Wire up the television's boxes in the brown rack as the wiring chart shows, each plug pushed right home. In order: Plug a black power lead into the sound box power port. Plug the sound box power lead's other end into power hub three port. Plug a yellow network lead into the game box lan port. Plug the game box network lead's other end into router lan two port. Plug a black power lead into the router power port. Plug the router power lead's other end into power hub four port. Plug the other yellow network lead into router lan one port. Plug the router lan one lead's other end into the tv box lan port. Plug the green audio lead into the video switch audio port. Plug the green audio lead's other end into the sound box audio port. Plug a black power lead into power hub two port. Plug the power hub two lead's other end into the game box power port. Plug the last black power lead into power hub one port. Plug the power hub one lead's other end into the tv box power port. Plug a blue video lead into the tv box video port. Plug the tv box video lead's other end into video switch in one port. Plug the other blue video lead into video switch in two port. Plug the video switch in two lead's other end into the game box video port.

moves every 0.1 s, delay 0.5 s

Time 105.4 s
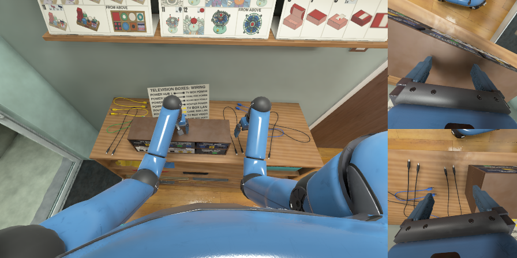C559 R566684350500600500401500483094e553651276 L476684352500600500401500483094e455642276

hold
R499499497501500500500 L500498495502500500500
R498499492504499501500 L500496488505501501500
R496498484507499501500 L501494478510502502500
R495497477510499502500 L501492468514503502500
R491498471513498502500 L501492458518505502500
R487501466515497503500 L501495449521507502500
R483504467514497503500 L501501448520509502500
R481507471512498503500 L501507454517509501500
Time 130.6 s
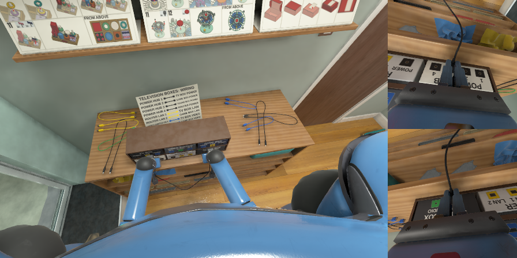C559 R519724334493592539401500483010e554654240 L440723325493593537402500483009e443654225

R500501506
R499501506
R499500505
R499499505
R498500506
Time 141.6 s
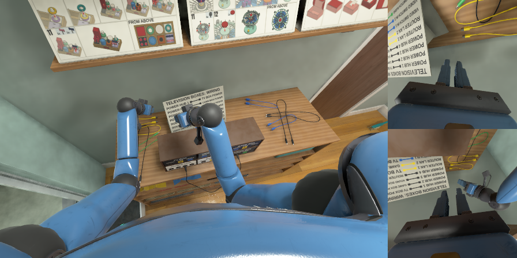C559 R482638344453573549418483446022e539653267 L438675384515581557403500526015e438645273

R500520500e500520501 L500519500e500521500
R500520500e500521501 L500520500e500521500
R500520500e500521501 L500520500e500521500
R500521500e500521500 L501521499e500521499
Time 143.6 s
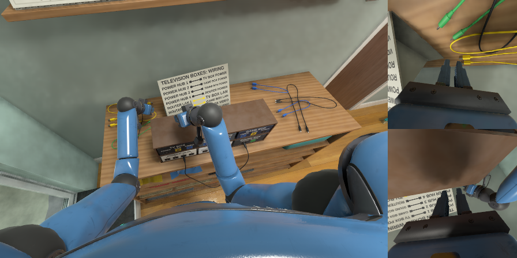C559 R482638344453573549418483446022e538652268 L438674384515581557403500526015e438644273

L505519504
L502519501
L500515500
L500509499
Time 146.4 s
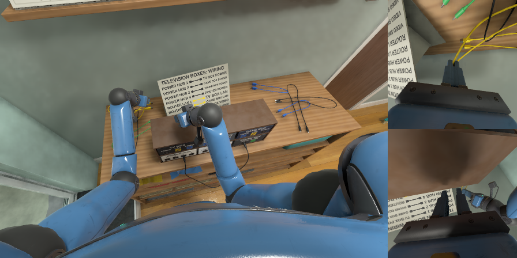C559 R482638344453573549418483446022e539652267 L436653384517576563403501525002e436642276

L498467494505500499500
L499475495504500499500
L499487497
hold
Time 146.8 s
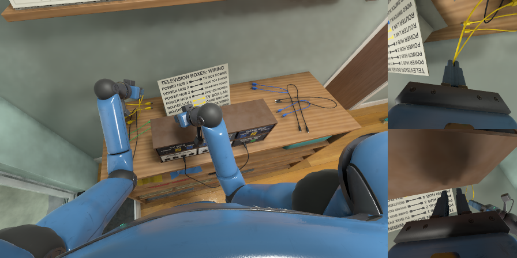C559 R482638344453573549418483446022e539652267 L435633382519569570403500526002e434641279

hold
L500500500
hold
hold
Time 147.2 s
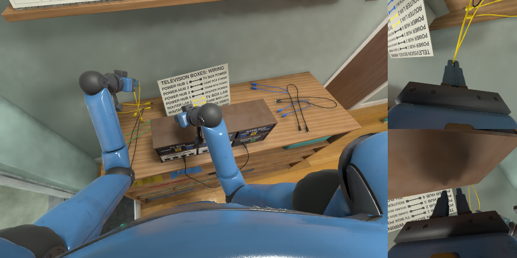C559 R482638344453573549418483446022e539652267 L434620380520564574403500525002e433639281

hold
hold
hold
hold
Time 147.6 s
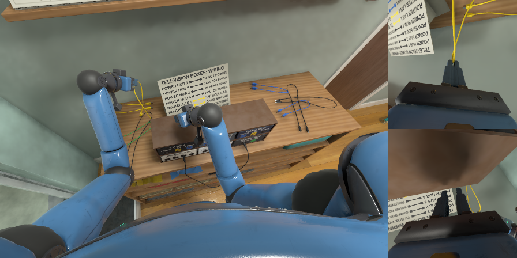C559 R482638344453573549418483446022e539652267 L434620380520564574403501525002e433639281

hold
hold
hold
hold
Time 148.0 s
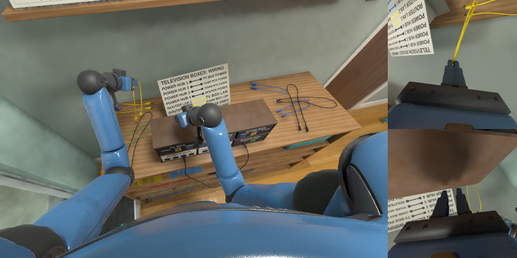C559 R482638344453573549418483446022e539652267 L434620380520564574403500525002e433639281

hold
hold
hold
hold
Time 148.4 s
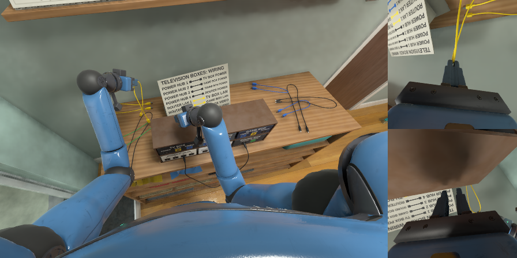C559 R482638344453573549418483446022e539652267 L434620380520564574403500525002e433639281

hold
hold
hold
hold
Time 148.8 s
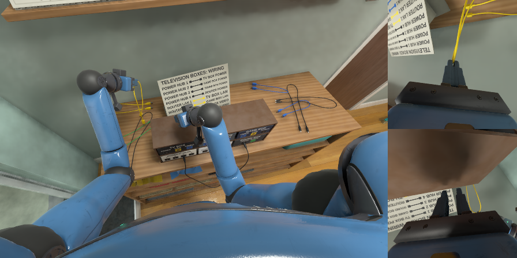C559 R482638344453573549418483446022e539652267 L434620380520564574403500525002e433639281

hold
hold
hold
hold
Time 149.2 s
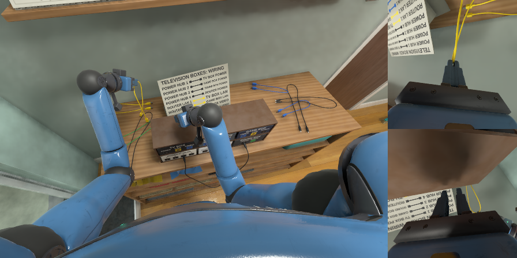C559 R482638344453573549418483446022e539652267 L434620380520564574403500525002e433639281

hold
hold
hold
hold
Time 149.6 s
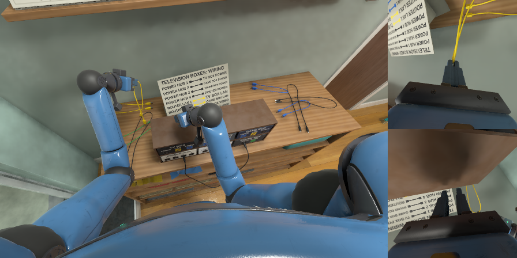C559 R482638344453573549418483446022e539652267 L434620380520564574403500525002e433639281

L494489499500498501500
L487479497500496501500
L476477494499493500500
L467480492499491500500
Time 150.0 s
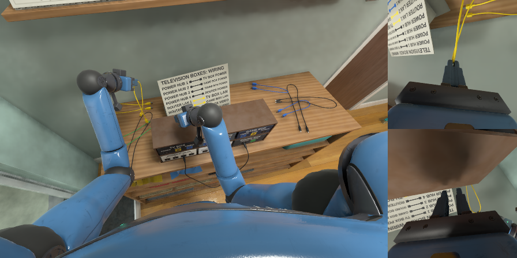C559 R482638344453573549418483446022e539652267 L434620380520564574403500525002e433639281

L461485491499490500500
L458491489499489500500
L458495487499488501500
L458498486499488501500
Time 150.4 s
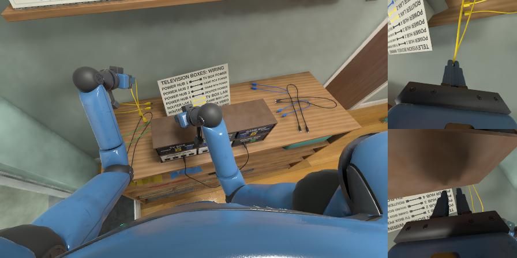C559 R482638344453573549418483446022e539652267 L430615379516564575402500521002e431637284

L459502485498488500500
L462507485498489500500
L475519490497491500500
L490530496496494500500
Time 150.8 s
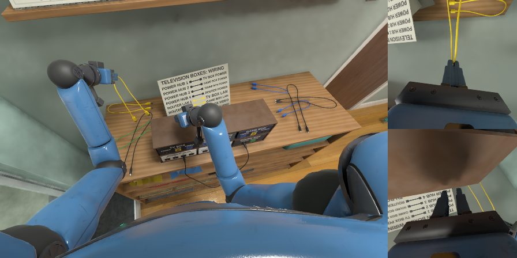C559 R482638344453573549418483446022e539652267 L412609374504565575400500506002e424635285

L507536502496498500500
L518537507496501500500
L524536510496503499500
L526534511497504499500
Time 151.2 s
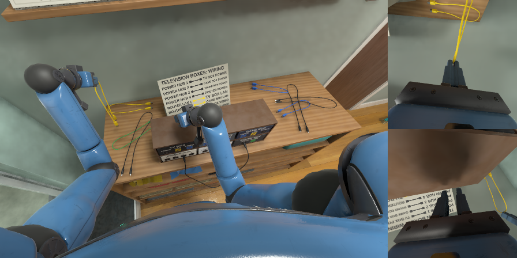C559 R482638344453573549418483446022e539652267 L395611368492567573401500489002e420636281

L526533511497505500500
L526533512497506500500
L527532512497506500500
L527532511497507500500
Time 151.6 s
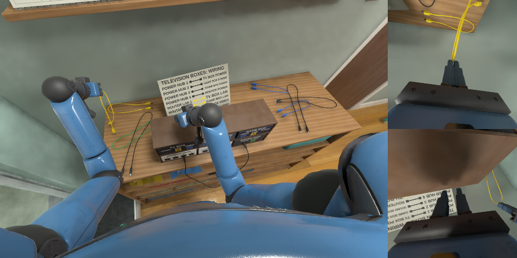C559 R482638344453573549418483446022e539652267 L399627370490572569401499487002e426641276

L527532511498507500500
L527533510498507500500
L526534509497507500500
L526534509497508500500
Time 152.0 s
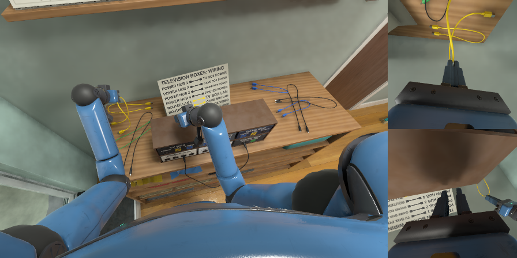C559 R482638344453573549418483446022e539652267 L411642375496575565400499495002e432644273

L525534509498508500500
L524535509498508500500
L522535507498509500500
L519533506499508500500
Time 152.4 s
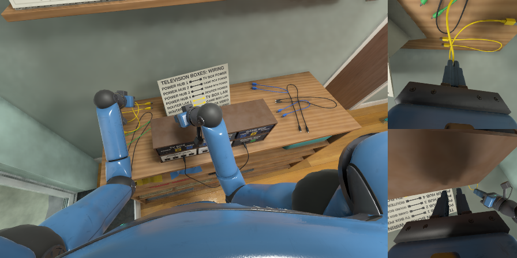C559 R482638344453573549418483446022e539652267 L423657380503578562400499505002e435645272

L514528504499506500500
L509522502500504500500
L504512501500502500500
hold
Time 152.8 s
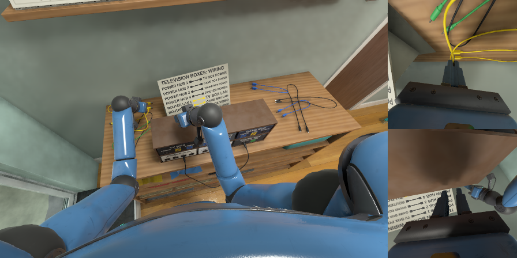C559 R482638344453573549418483446022e539652267 L433673384510580558402499517002e438644273

hold
hold
hold
L500505500
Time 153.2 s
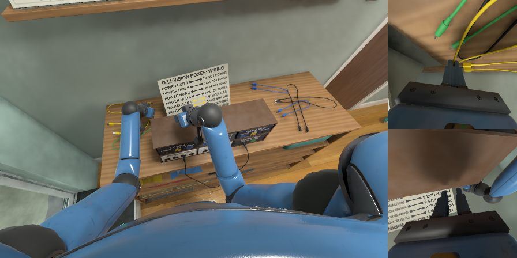C559 R482638344453573549418483446022e539652267 L439684386515581557403500526002e439644273

L501510500500499499521
L501508500
L500504500
hold
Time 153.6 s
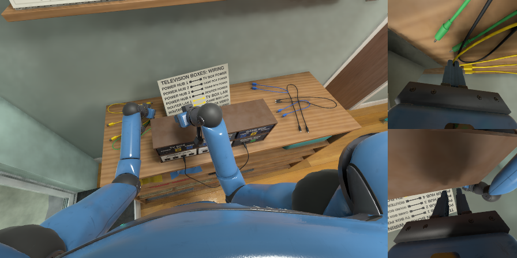C559 R482638344453573549418483446022e539652267 L439684386515581557403500526002e439644273

L500500500
L500499500
L500497500
L498490500
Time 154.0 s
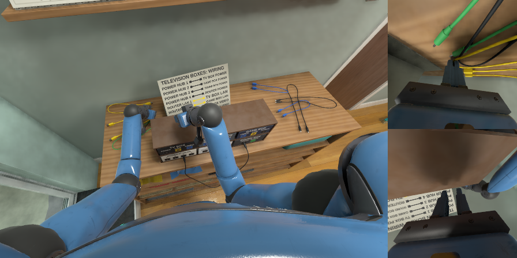C559 R482638344453573549418483446022e539652267 L439688386515581557403500525014e439644273

L495481499
L493471498
L493464498
L494467498
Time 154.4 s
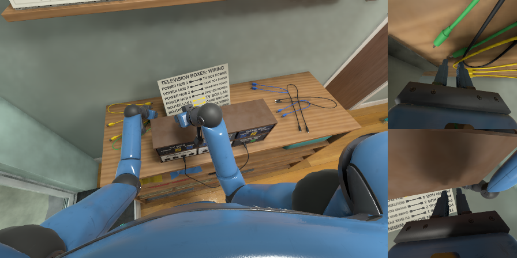C559 R482638344453573549418483446022e539652267 L439687386515581557403500525023e439644273

L496476499
L498487500
hold
hold
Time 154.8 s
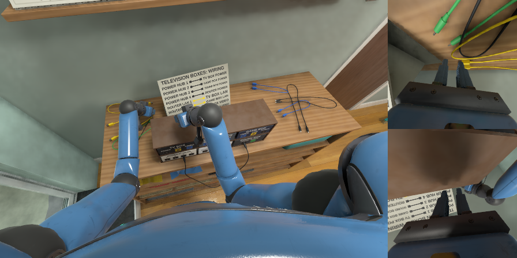C559 R482638344453573549418483446022e539652267 L437676385515581557403500525023e438644274

hold
L496501498498496499503
L491502495494490497500
L487502492491485496500
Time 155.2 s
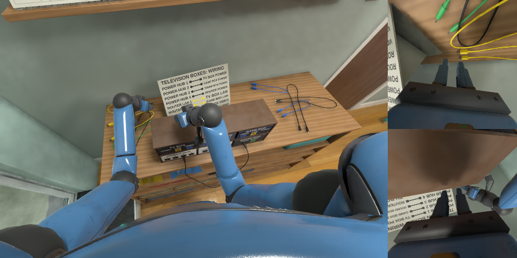C559 R482638344453573549418483446022e539652267 L435669385515581557403500525023e437643275

L484503490490481495500
L481503488489477495495
L479502487488474495500
L479500486488473495500
L480500485489473495504
